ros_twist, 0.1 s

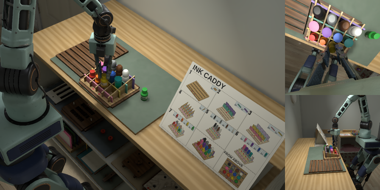R 391 34 926, 1 0 -100, 64 -77 0, 21. Base. Camera -274 -828 1910, 51 48 -71, 72 -69 5

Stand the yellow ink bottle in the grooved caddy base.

twist: {linear: {x: -0.007, y: 0.001, z: -0.067}, angular: {x: 0.00, y: 0.00, z: 0.00}}
gripper: {position: 0.000}
cmd_vel: {linear: {x: 0.000, y: 0.000}, angular: {z: 0.00}}
